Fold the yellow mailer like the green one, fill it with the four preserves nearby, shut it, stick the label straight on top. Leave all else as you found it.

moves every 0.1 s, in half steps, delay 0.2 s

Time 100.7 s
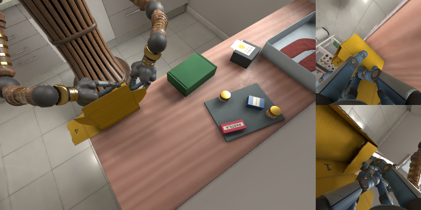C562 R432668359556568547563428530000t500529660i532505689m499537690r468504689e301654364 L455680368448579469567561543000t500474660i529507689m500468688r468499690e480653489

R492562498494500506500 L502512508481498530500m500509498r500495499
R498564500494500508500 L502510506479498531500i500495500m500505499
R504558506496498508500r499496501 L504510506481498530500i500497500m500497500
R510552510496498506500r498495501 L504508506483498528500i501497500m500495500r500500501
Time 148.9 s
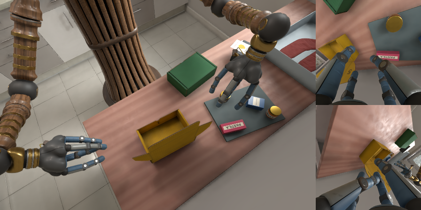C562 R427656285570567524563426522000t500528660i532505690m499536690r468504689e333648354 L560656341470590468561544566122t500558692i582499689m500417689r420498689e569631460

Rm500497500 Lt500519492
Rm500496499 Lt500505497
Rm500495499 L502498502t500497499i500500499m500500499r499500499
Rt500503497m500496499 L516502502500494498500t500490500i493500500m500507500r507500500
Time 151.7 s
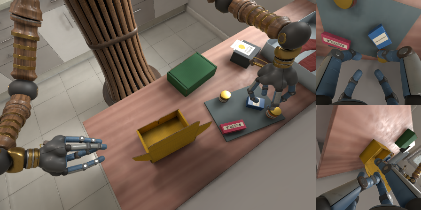C562 R427656285570567524563426522000t500528660i532505690m499537690r468504689e332648354 L606666339509595470520528594067t500546678i540500677m500460677r460500677e572625459

Rt500501499m500495499 L524504497500490494500i508500502
Rt500502498m500495499 L522502497502490496500
L522502497502492496500m500499500
Rt500501499m500495499 L522502497500492496500e502488488
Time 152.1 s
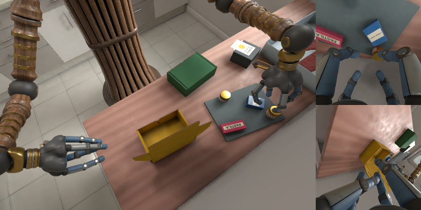C562 R427656285570567524563426522000t500528660i532505690m499538691r468504689e332648354 L612667338514595472514527595073t500547679i546500679m500454679r455500679e572624456

Rt500501499 L520502498500490496500
Rm500495499 L520502498502490496500
Rt500501499 L518502496502492496500
L518502498500492496500
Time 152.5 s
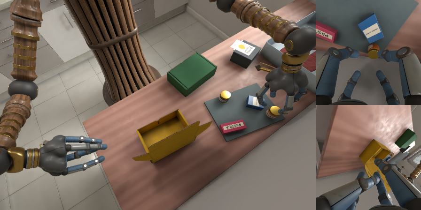C562 R427656285570567524563426522000t500528660i532505690m499537691r468504689e332648354 L617668338518595474508525596074t500547679i547500679m500453679r454500679e573621454

L518502498500492496500
Rt500500499 L516502498500492496500
L514500496500492496500
Rm500496499 L508498498502494496500
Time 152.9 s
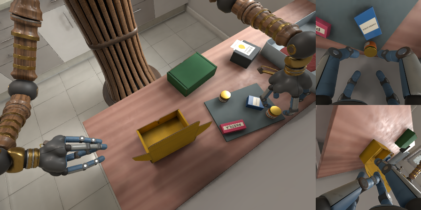C562 R427656285570567524563426522000t500528660i532505690m499537691r468504689e332648354 L622669336522595476502524597074t500547679i547500679m500453679r454500679e572620452

Rt500502498
Rt500503498
hold
Rt500502498 L498502502
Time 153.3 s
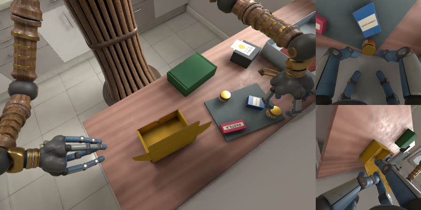C562 R427656285570567524563426522000t500527660i532505690m499536690r468504689e332648354 L623669336525594478499523597074t500547679i547500679m500453679r454500679e572619450

Rt500501499 L498528502
Rt500498501m500497499 L498556502
Rt500497502 L498564502
Rt500498501m500498499 L498556502t500498500i498500500m500502500r502500500e490518494
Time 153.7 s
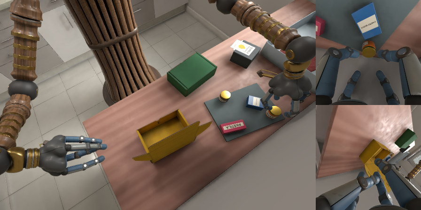C562 R427656285570567524563426522000t500527660i532505690m499536690r468504689e332648354 L623676336524594478499523597074t500547679i547500679m500453679r454500679e571622450

Rt500501499 L498544502498500500500t500492500i493500500m500508500r508500500
L498536502t500495500i495500500m500504500r504500500
Rt500502499m500501500 L498522502t500496499i494500499m500506499r506500499
Rm500502501 Lt500498500i499500500m500501500r501500500
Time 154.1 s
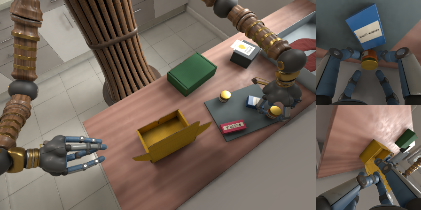C562 R427656285570567524563426522000t500527660i532505690m499535689r468504689e332648354 L623687336524594477499524597063t500541679i542500679m500458679r459500679e569627450

Rm500497500 Lt500495500i496500500m500505500r505500500
Rt500501499 Lt500494500i494500500m500506500r506500500
Rm500497500 Lt500490500i489500500m500511500r511500500
Rt500501499m500497499 Lt500490500i489500500m500511500r508500500
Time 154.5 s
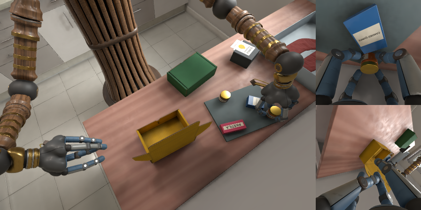C562 R427656285570567524563426522000t500527660i532505690m499536690r468504689e332648354 L623688336524594477499524597054t500536679i538500679m500462679r463500679e568627450

Rm500496499 Lt500500499i499500499m500501499r502500499
Lt500498497i498500497m500505496r506501496
Lt500496496i496500496m500507495r508501495
Lm499506497
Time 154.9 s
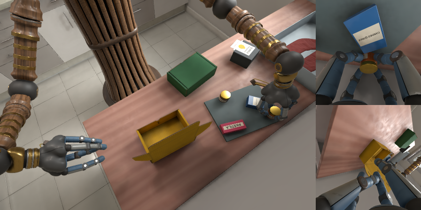C562 R427656285570567524563426522000t500527660i532505690m499535690r468504689e332648354 L623688336524594477499524597048t500534679i533500678m500466679r466500679e568627450

Li496500498m499505498r506500497
hold
hold
Lr506501498
hold
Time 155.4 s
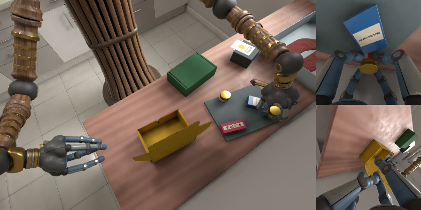C562 R427656285570567524563426522000t500527660i532505690m499535690r468504689e332648354 L623688336524594477499524597047t500533678i533500677m501467678r466500678e568627450

hold
hold
L500474502
Rm500498500 L500454502
L498442502
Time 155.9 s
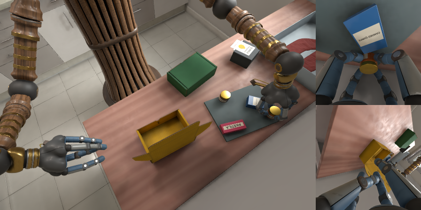C562 R427656285570567524563426522000t500527660i532505690m499535690r468504689e332648354 L623688336524594477499524597047t500534678i533500677m500467678r466500678e569626450

Rm500497499 L498440502
L496446502500502500500i497500499m498505498
L492456502e508478494
Rm500498500 L478470503500504500500e506486498
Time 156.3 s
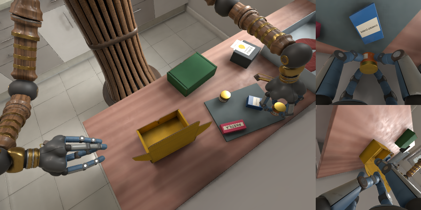C562 R427656285570567524563426522000t500527661i532505690m499535690r468504689e332648354 L623675336524594477499524597047t500533678i533500677m500467678r466500678e571622450

L464480505500506500500
Rm500498500 L448486505500506500500
Rm500496499 L436488506500506500500
L424488508500506500500
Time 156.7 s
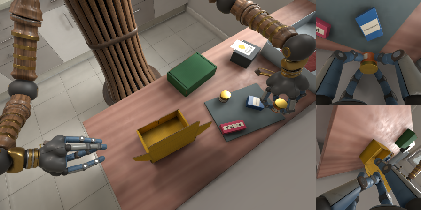C562 R427656285570567524563426522000t500527660i532505690m499536690r468504689e332648354 L619670336524594476502524597047t500534678i533500677m500467678r466500678e572621452

L414488506500506502500e494516506
Rm500497499 L404492506502506502500e492516502
L400492506502504500500e488520496
Rm500498500 L394492505500504500500e486522494
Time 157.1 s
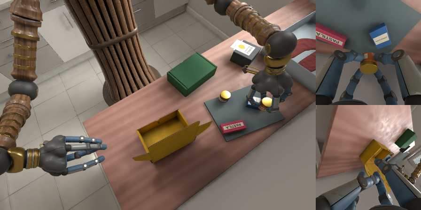C562 R427656285570567524563426522000t500527660i532505690m499535690r468504689e332648354 L600668337523594475507524597047t500534678i533500677m500467678r466500678e570627456

L390494505500506502500e484522488
Rm500499500 L390494503500506502500e482520482
Rm500497499 L390496501502506502500e481516476
L392496499502506502500e481514472
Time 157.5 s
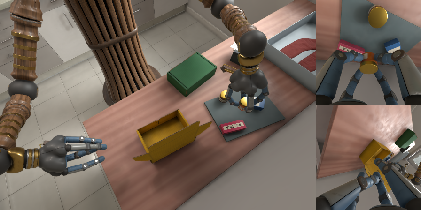C562 R427656285570567524563426522000t500527660i532505690m499536691r468504689e332648354 L576666338522594474511524596047t500534678i533500677m500467678r466500678e567633455

L398496496500506502500i498500499m498504498r507502497e479512468
Rm500498500 L404498494500506502500e479510466
L410498492500506500500
L414496490500506500500
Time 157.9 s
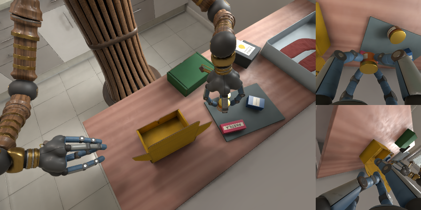C562 R427656285570567524563426522000t500527660i532505690m499535690r468504689e333648354 L553666337520594473515524596047t500534678i533500677m500467677r466501678e563636450

Rm500496499 L416496488500506502500
L418498486500506502500
L420498486500506500500e491480456
L422498486500506500500e503464456
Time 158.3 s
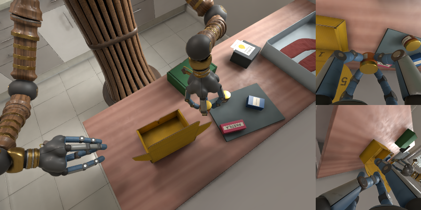C562 R427656285570567524563426522000t500527660i532505690m499536690r468504689e333648354 L534666334519594472519524595047t500534678i533500677m500467677r466501678e557638442

L424496484500506500500e491476454
Rm500498499 L419498474500506502500e473490445
L419498462500506502500e462490437
L419498450500506500500e456486431
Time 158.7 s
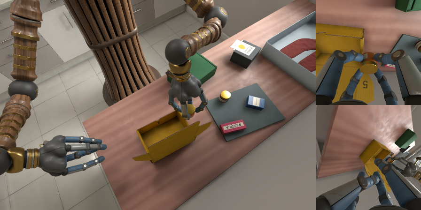C562 R427656285570567524563426522000t500527660i532505690m499535690r468504689e332648354 L518666330519594472523524594047t500534678i533500677m500467677r466501678e557633434

Rm500501500 L419498440498506500500e450482427
L424500436498506500500e450480429
Rm500497500 L432498438498506502500e450478435
Rt500501499 L447498441498506502500
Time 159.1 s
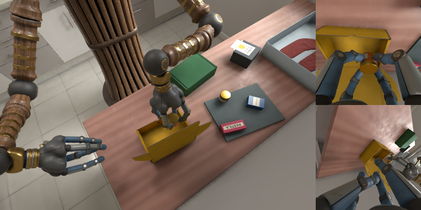C562 R427656285570567524563426522000t500528660i532505690m499535690r468504689e332648354 L500666318517594471527524593047t500534678i533500677m500467677r466501678e547630419

L463500449498506500500
Rm500498500 L483506462498506500500
Rt500501499m500497499 L499514474t500495498i498501500m499504499r506500498
Rm500496499 L510532480
